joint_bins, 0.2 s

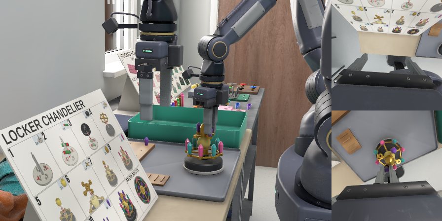R joints -13 22 2 120 -28 47 58, 370 -148 132, 0 0 -100, -38 -92 0, 12. L joints -1 6 0 99 -21 76 7, 400 280 281, 0 0 -100, 0 -100 0, 110. Torso joints 513. Base. Camera 167 1071 461, 26 -94 -22, -96 -27 2

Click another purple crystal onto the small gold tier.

129 129 128 129 128 126 128 63 128 128 128 128 128 128 128 255 128 128 128 128
